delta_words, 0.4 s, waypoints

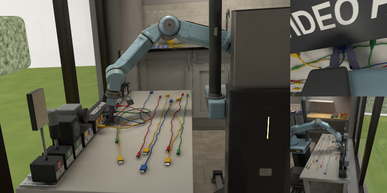R -188 427 1291, -20 98 3, 15 0 99, 18. Base. Camera 469, -2 26 97, 100 6 0

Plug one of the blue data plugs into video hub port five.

R right 1 tipaway 0 open 15 B500500500
